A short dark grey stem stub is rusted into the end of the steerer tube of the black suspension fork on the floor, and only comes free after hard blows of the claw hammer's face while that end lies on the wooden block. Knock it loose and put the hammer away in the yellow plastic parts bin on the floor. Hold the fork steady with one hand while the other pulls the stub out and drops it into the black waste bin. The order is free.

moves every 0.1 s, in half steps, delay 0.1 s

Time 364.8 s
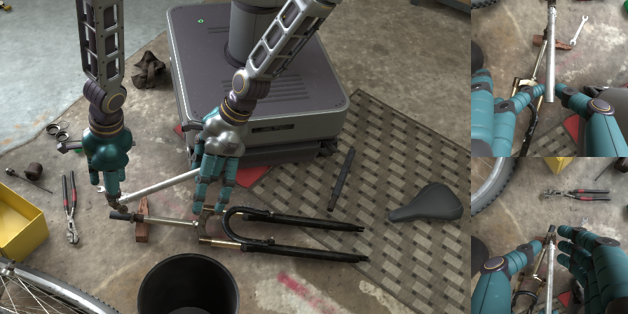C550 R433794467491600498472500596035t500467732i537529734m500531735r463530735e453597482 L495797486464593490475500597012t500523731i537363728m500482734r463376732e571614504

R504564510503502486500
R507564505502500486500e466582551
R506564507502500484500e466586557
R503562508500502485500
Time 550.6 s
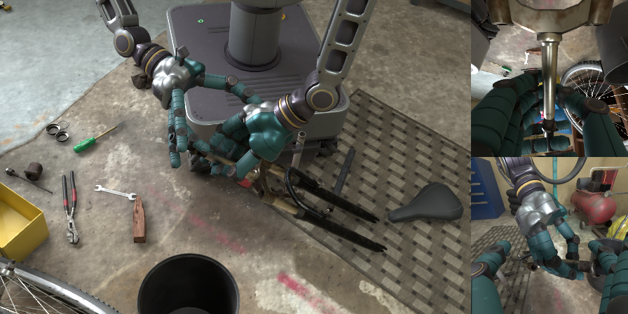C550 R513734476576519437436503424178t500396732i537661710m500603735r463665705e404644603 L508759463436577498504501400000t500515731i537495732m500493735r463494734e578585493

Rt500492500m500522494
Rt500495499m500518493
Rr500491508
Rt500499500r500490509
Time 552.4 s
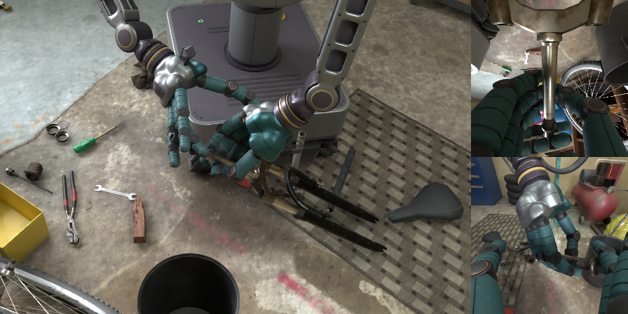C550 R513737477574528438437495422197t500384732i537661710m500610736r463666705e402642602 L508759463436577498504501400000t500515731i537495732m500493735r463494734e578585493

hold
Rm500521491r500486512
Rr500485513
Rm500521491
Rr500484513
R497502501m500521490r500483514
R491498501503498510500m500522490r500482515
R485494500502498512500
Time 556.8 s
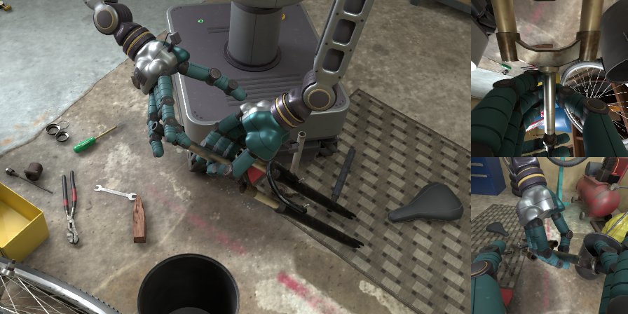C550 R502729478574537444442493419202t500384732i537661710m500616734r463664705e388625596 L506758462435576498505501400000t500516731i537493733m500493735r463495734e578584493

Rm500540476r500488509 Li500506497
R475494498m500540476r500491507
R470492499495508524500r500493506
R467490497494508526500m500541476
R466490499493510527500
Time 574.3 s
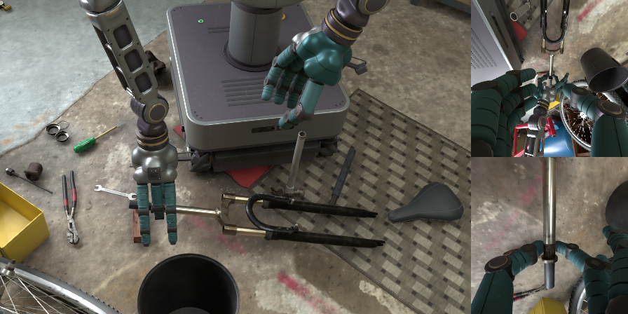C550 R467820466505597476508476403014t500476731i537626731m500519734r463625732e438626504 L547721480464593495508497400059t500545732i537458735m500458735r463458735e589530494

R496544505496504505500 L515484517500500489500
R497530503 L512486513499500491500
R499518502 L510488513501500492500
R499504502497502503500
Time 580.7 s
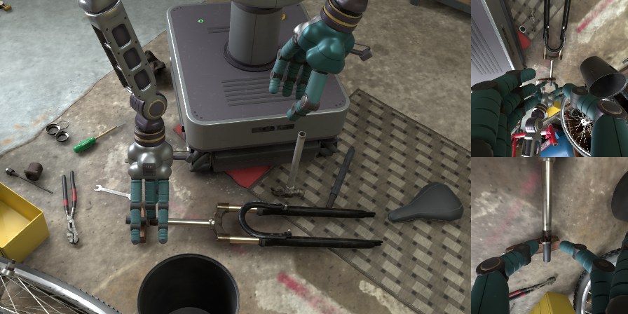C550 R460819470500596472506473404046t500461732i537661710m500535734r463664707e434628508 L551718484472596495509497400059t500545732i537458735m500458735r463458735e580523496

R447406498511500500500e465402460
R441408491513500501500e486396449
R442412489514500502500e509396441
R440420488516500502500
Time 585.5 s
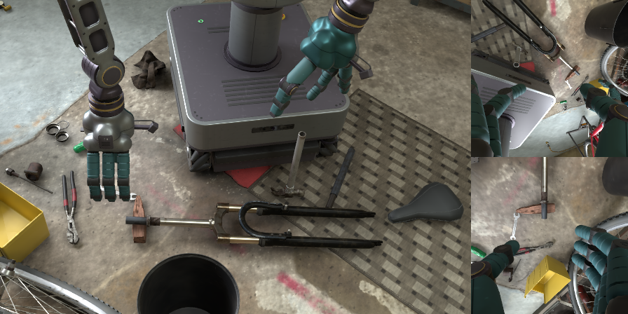C550 R437783467498599487506487401121t500418732i537566735m500567735r463566735e429587490 L557724491471596494429474434120t500583732i537340710m500435734r463336706e551534498

Rt500511500i500488500m500488500r500488500 L509506515488536497500t500489500m500512500
Rt500510500i500488500m500488500r500488500 L509508515488536497500t500490500m500512500
Rt500511500i500488500m500488500r500488500 L509508515487538499500t500490500m500512500
Rt500511500i500488500m500488500r500488500 L512508513488538497500t500489500m500512500
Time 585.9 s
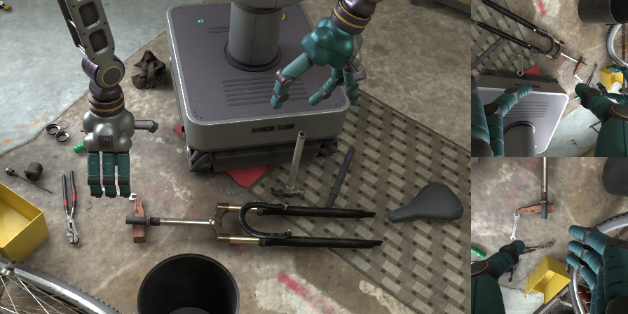C550 R437783468498599487506487401095t500430732i537552735m500553735r463552735e428587490 L559726493471595494414471458094t500572732i537340710m500449734r463336706e545539499

Rt500512500i500488500m500487500r500488500 L512508513488536497500t500488500m500512500e467534508
Rt500512500i500488500m500487500r500488500 L510510513488536497500t500488500m500511500e464536509
Rt500512500i500495500m500494500r500495500 L510512513487536499500t500488500m500505500e469536507
Rt500513500i500495500m500494500r500495500 L510514513487536499500t500488500m500504500
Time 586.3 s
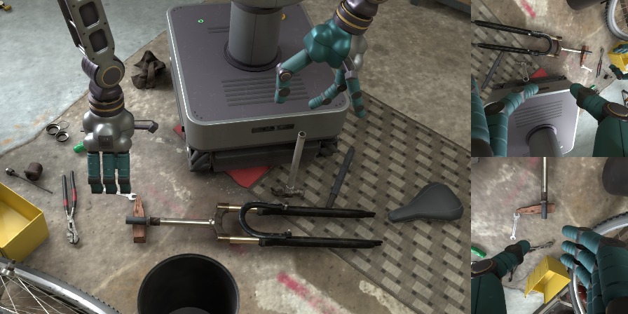C550 R437783467498599487506487401067t500443732i537537735m500538735r463538735e429587490 L561728496470595494406470486068t500560732i537340710m500464734r463336706e538545501

Rt500513500i500498500m500497500 L509514515488538497500t500488500
Rt500513500 L509516515488538497500t500487499m500501500
Rt500503499i500498500m500498500r500498500 L509516515487536499500t500487499
Rt500507498i500496499m500496499r500496499 L511518515487536499500t500498499m500503499r500500501e479548509
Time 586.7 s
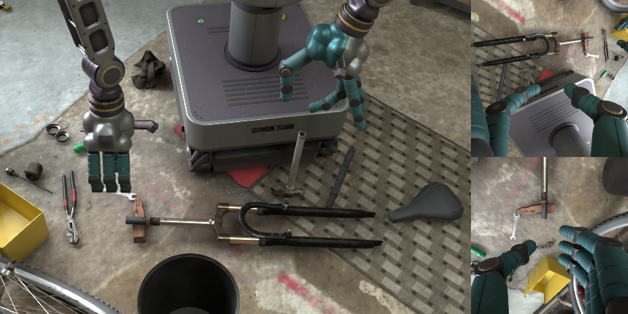C550 R437783467498599487506487401048t500457732i537533735m500533735r463533735e429587490 L563731498470595494406471515051t500546732i537340710m500467734r463336706e533553502

Rt500505500i500500499m500500499r500501500 L509516515487536499500t500494498i500500499m500512496r500506505e474546511
Rt500506499i500499499m500499499r500499499 L509518515488536497500t500496500i500496496m500500501r500500501e475548514
Rt500509498i500497499m500497499r500497499 L510516513487536499500t500497500m500497501e478546512
Rt500501500i500501501m500501501r500501500 L509518515487536499500t500498501
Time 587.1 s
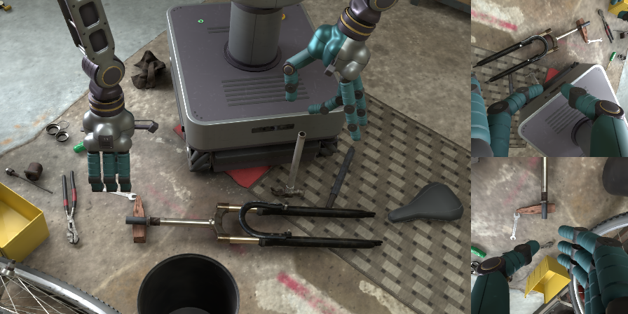C550 R437783467498599487506487401040t500463732i537531734m500531734r463532734e428587490 L565735501469595494413474542036t500539731i537344713m500474732r463339709e529562504

Ri500502501m500502501 L509516515487538499500m500501499r500499499e496536505
L507518514487538499500t500495499i500499499m500510497r500507506e516516492
L510518513488536497500t500501500i500495495m500500501r500499500e516518493
L511518515488536497500t500497499i500496497m500503499r500502502e516520493
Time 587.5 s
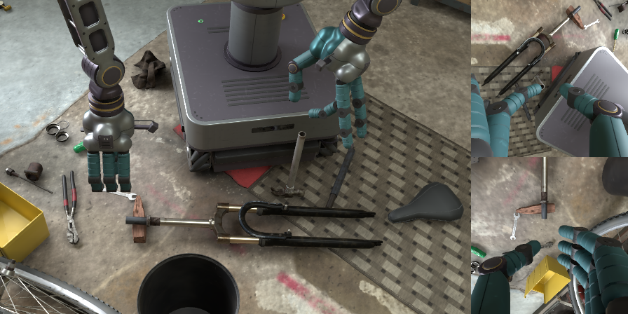C550 R437783467498599487506487401038t500465731i537532734m500532735r463532734e429586490 L566739503467594494429479567037t500537731i537342712m500471733r463338708e528569505

L509514515488536497500t500500501i500494494m500493502r500496496e518516492
L509516515487536499500i500494494e530506484
L510516513490536498500i500496496e529506486
L509516515490536498500e531510487
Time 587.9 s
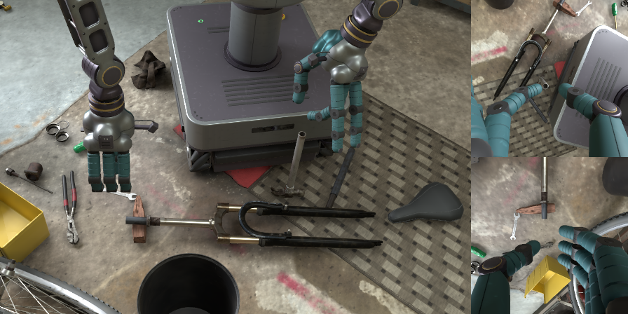C550 R437783468498599487506487401039t500465731i537532735m500532735r463532734e428587490 L568744506467594494449487585038t500535732i537339709m500469734r463337708e532572503

L509518515490538498500e529510488
L509518515487536499500e529512488
L510522513488534497500e533512488
L508530512490528498500e541512484
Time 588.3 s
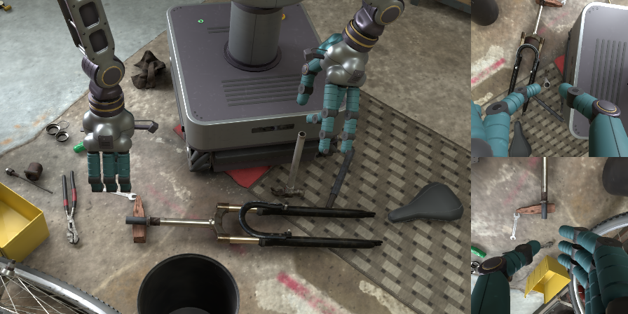C550 R437783467498599487506487401039t500465731i537532735m500532735r463532734e429587490 L570748508466594496474495596040t500535732i537336706m500468735r463336706e538574501

L504542506496516498500e545522486
L503552503498506499500e535538493
L501550503e541530491
L501540503e546520488
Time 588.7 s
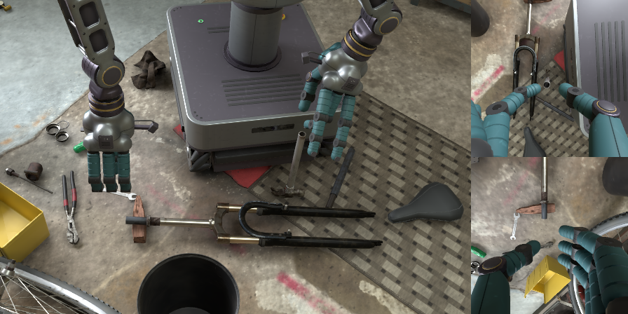C550 R437783468498599487506487401039t500465731i537532735m500532735r463532734e429587490 L571757510466594496488500599040t500535732i537336706m500467735r463336706e546579498

L502520501e532506491
hold
hold
hold
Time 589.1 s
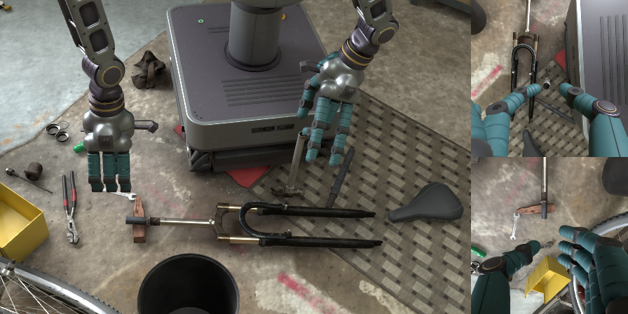C550 R437783467498599487506487401039t500465731i537532735m500532735r463532734e429587490 L571762510466594496488500599040t500535732i537336706m500467735r463336706e553582497

hold
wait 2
L503498499
hold
hold
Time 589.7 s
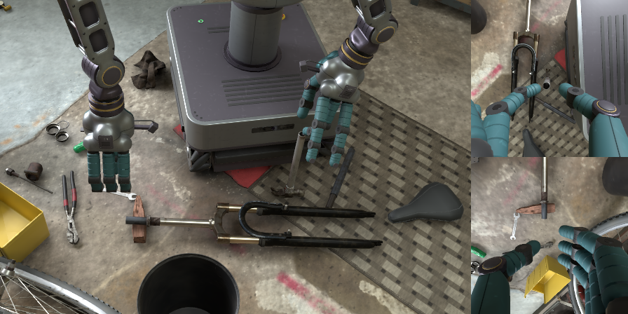C550 R437783467498599487506487401039t500465731i537532735m500532735r463532734e429587490 L571762510466594496488500599040t500535732i537336706m500467735r463336706e552581497

hold
L499512493500502500500t500499500m500501500
L496528488500504500500t500497499i500503503m500505499r500503503
L497542490500504500500t500498500i500500501m500502500r500500501e527528498
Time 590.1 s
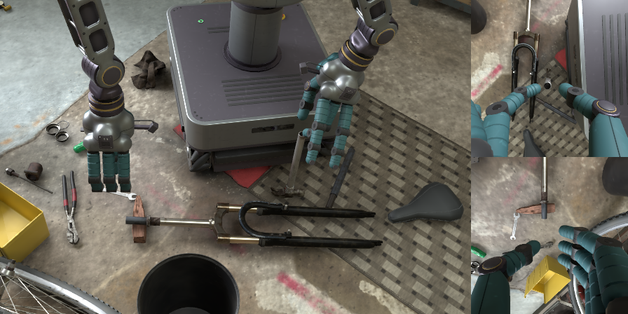C550 R437783468498599487506487401039t500465731i537532735m500532735r463532734e429587490 L571764509466594496489500599039t500535732i537336706m500468735r463336706e553582497

L502544496t500497499i500501501m500504499r500501502e548530494
L503544499t500499500i500499499m500499500r500499499e547532496
L500540500e542528498
L501532503i500496496r500498498e538522498
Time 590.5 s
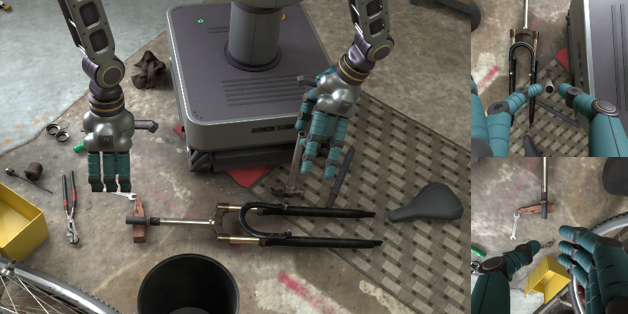C550 R437783468498599487506487401039t500465731i537532735m500532735r463532734e429587490 L570774508466594497490499600034t500533731i537339710m500471734r463339709e560588496

L502522501r500494495e531514498
L502510501e515508500
Lr500497497
Li500495495
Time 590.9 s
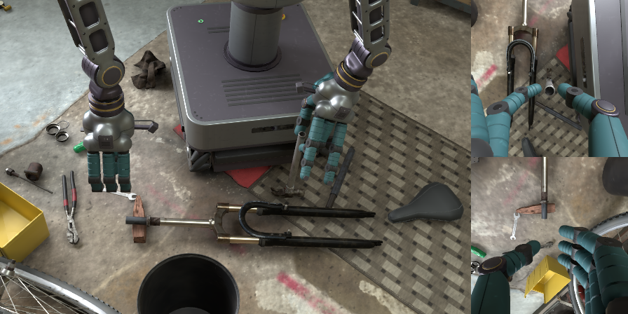C550 R437783468498599487506487401039t500465731i537532735m500532735r463532734e429587490 L571778508466594497490500599035t500533731i537339710m500470734r463335706e567592496

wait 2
Li500497497m500501500
Lt500497499i500500499m500505498r500505505
Lt500496500i500496497m500504500r500500499
Lm500503501r500499499
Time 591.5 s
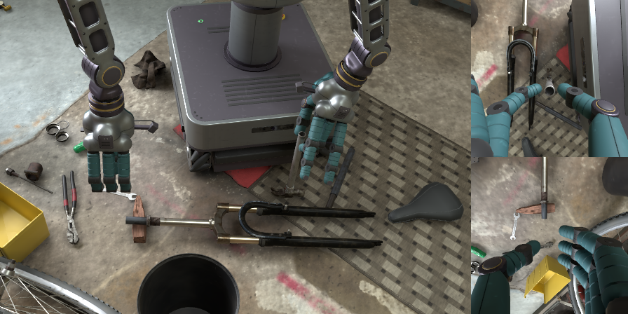C550 R437783467498599487506487401039t500465731i537532735m500532735r463532734e429587490 L571778508466594497490500599034t500533731i537341711m500471734r463337707e566591496

Lt500497501m500502502
Lt500497501m500503501
Lt500496500m500505500
Lt500495500m500506500
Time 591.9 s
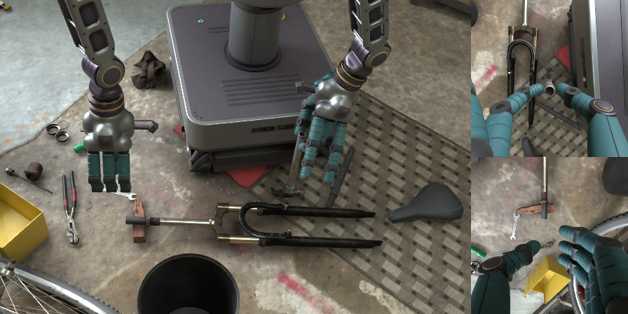C550 R437783467498599487506487401039t500465731i537532735m500532735r463532734e429587490 L571778508466594497490500599026t500529732i537337708m500474735r463335706e566591496

Lt500495500m500506500
Lt500499500m500501500
Lt500494497i500501501m500511495r500504504
L497498501t500487494i500506505m500522490r500510508
Lt500482492i500511509m500530486r500510508
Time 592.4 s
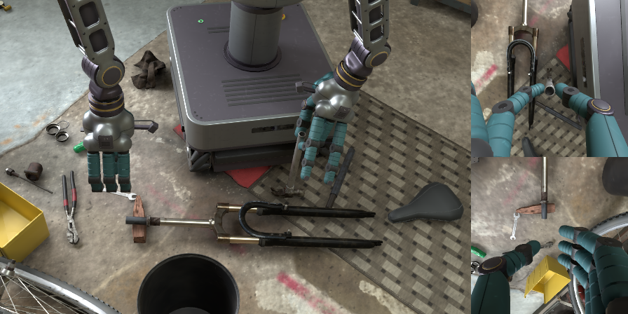C550 R437783467498599487506487401039t500465731i537532735m500532735r463532734e429587490 L571778508466594497490500599019t500525732i537337708m500478735r463336707e566591496

Li500512509r500510508
L502496501t500482493i500510508m500528488r500510507
Li500510507r500510507
Li500511507r500511507
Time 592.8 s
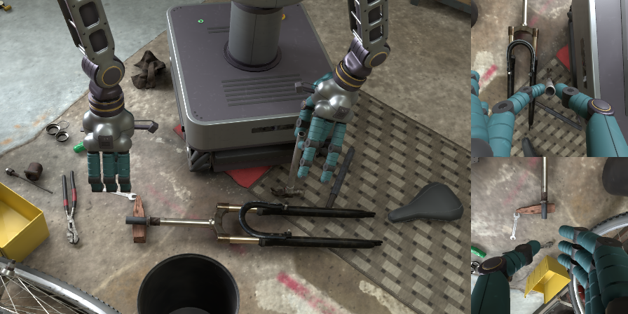C550 R437783467498599487506487401039t500465731i537532735m500532735r463532734e429587490 L570779508466594497490500599016t500524731i537349718m500480734r463348717e566591496

Lr500511507
Li500509505r500511506
Lt500487495m500521491r500507504
Lt500496499i500500501m500507498r500498499
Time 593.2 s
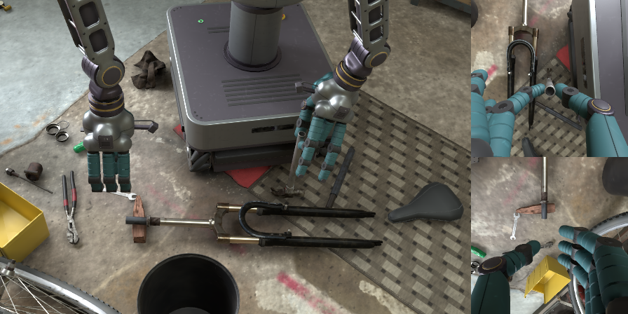C550 R437783467498599487506487401039t500465731i537532735m500532735r463532734e429587490 L570779508466594497490500599016t500524731i537361725m500480734r463362725e566592496

Lt500501500i500495497m500499500r500492496
Lt500501500i500495497m500499500r500493496
Lt500502500m500499500
Lm500499499
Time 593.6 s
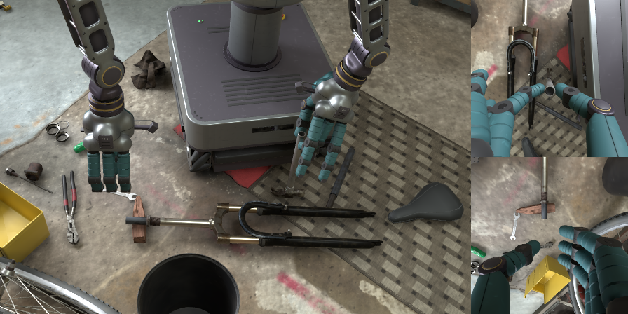C550 R437783467498599487506487401039t500465731i537532735m500532735r463532734e429587490 L570778508466594497490500599020t500526732i537360725m500477735r463358723e566591496

Lt500501499
hold
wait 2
L497496501t500500501i500477482m500501501r500479484
Lt500498501m500503501
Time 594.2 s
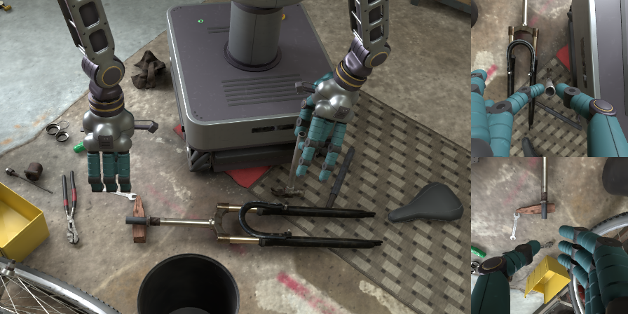C550 R437783467498599487506487401039t500465731i537532735m500532735r463532734e429587490 L570778508466594497490500599022t500527731i537359724m500477734r463357723e566591496

Li500481485
Lt500496501m500505500
Lt500498499i500499499m500506498r500499499
L500498500t500491496i500507506m500516493r500507506
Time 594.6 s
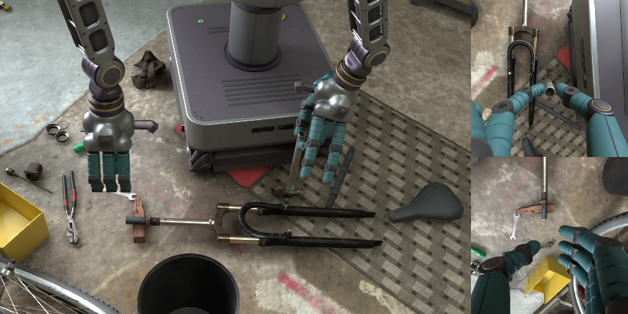C550 R437783467498599487506487401039t500465731i537532735m500532735r463532734e429587490 L570778508466594497490500599019t500526732i537336707m500478735r463337707e566591496

Lt500484493i500510508m500526488r500510508
Lt500482492i500510508m500528487r500510508
Lt500482493i500510508r500510508
Li500510507r500510507
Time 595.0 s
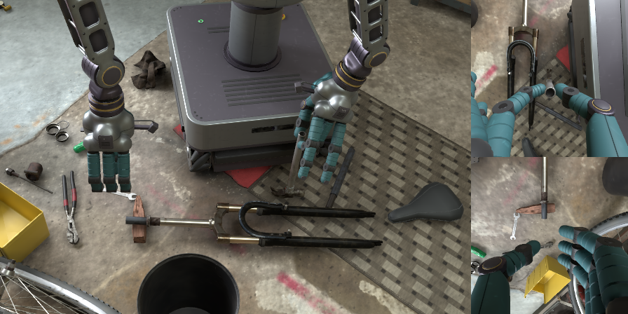C550 R437783467498599487506487401039t500465731i537532735m500532735r463532734e429587490 L570778508466594497490500599016t500525731i537346714m500480734r463346715e566591496

Li500511507r500511507
Li500511507r500511507
Li500511507r500511507
Li500511506r500511506
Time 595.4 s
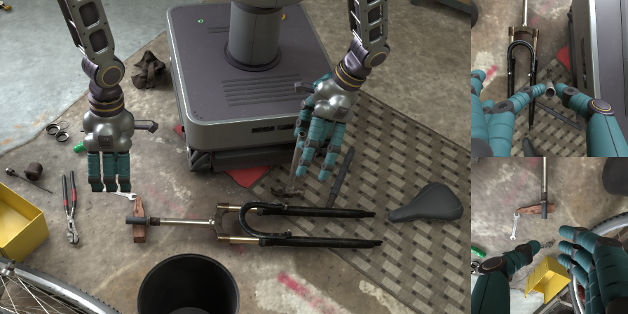C550 R437783467498599487506487401039t500465731i537532735m500532735r463532734e429587490 L570778507466594497490500599016t500524731i537359723m500480734r463359723e566591496

Lt500491497i500502501m500514495r500502501
Lt500501500i500494496m500501500r500494496
Lm500499500
Lt500502500m500499500
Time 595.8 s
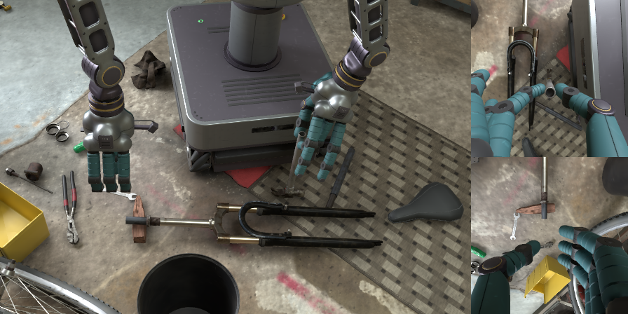C550 R437783467498599487506487401039t500465731i537532735m500532735r463532734e429587490 L570778508466594496490500599018t500526731i537361725m500479734r463362725e566591496

Lm500499500
hold
Lm500499499
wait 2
L502498501
L504498502t500496501i500478484m500503501r500477484
hold
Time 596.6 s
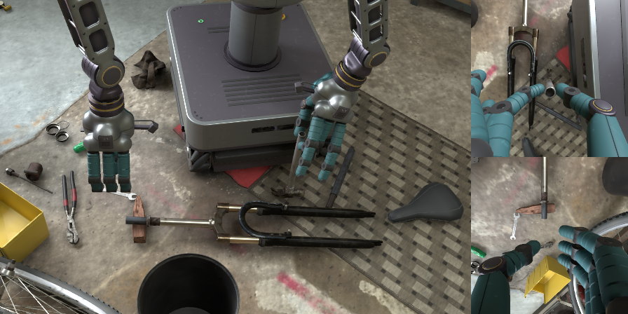C550 R437783467498599487506487401039t500465731i537532735m500532735r463532734e429587490 L570778508466594497490500599022t500527731i537358722m500477734r463358723e566591496

Lt500500501
Lt500497499i500495496m500505498r500496496
Lt500490495i500506506m500516493r500504503
Lt500483492i500510508m500525488r500510508
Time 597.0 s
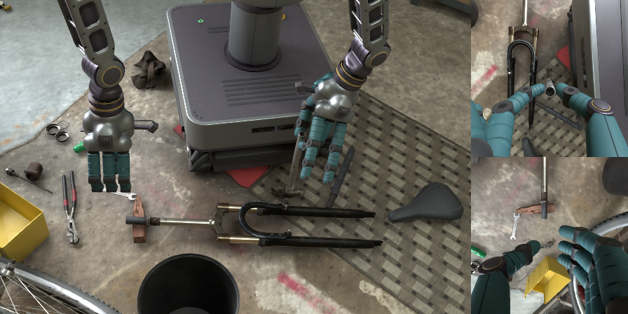C550 R437783467498599487506487401039t500465731i537532735m500532735r463532734e429587490 L570778508466594497490500599019t500526732i537337707m500479735r463337708e566591496

Lt500482492i500510508m500526488r500510508
Lt500481493i500510508m500527488r500510508
Lt500482493i500510507r500510507
Li500511507r500511507
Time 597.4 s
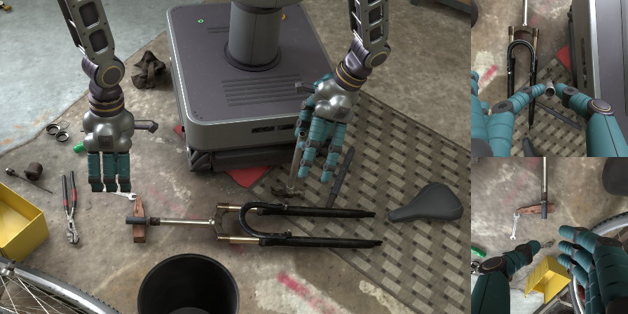C550 R437783467498599487506487401039t500465731i537532735m500532735r463532734e429587490 L570779508466594497490500599016t500524731i537349717m500480734r463349717e566591496

Li500511507r500511507
R502496501500504500500t500497500i500503500m500503500r500503500 Li500511507r500511507
R502496501502524496500t500496500i500504500m500504500r500504500 L499492502i500511506r500511506
R500496500500548494500i500504500m500504500 L499490502i500509505r500511506
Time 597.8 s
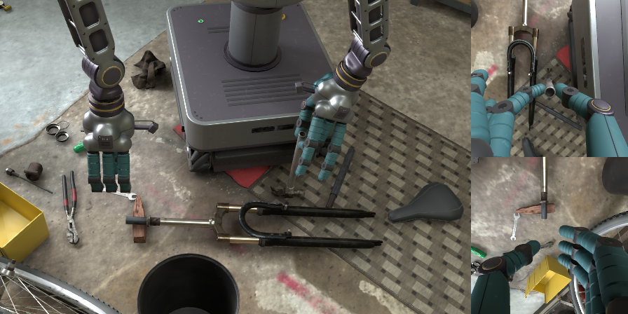C550 R437783467498599487504487401042t500464732i537534735m500534735r463534734e429587490 L570778508466594497490500599016t500524731i537363726m500480734r463362726e566591496

R498496499497576490500 L500486500i500506503r500510505
R499496502496594488500r500501500e454514533 L502480501i500506502r500509504
R498496504497606486500 L502474501
R502496501497610486500e440522551 L500470500i500504501
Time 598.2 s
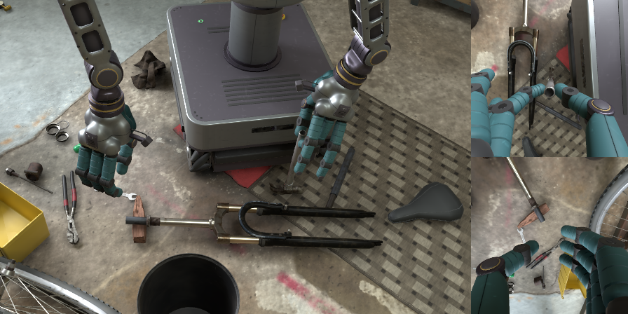C550 R437783468497599487449488415047t500461732i537537735m500537735r463536734e424588493 L570776508466594497490500599016t500524731i537373731m500480734r463374731e566590495

R501494498495610485500 L501462498
R500496500495610485500 L501456503
R500496500493608484500 L499446502
R501496498493608484500 L497436501
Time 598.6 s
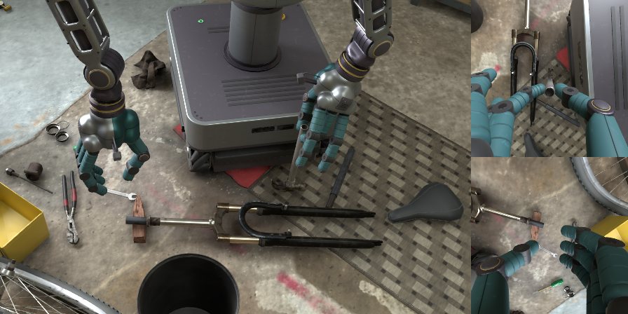C550 R437783468497599489403494478047t500461732i537537735m500537735r463537734e412592504 L570770508467594496490500599016t500524731i537375731m500480734r463376732e565584494

R498496499493608484500e437558595 L496428498
R498496499493610484500 L496426498
R499498502493610486500 L496426500
R499496497493608486500e466570599 L497428501
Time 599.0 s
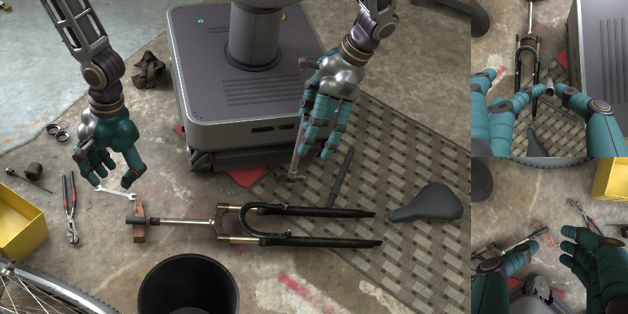C550 R437783468498599489416504555048t500461732i537537735m500537735r463537734e400601520 L570756507467594496489501599016t500524731i537375731m500480734r463376732e562572493

R501498498493604486500 L497428501
R498498499494596489500 L498434499
R500498500494560493500 L498456499
R500498500 L500480500
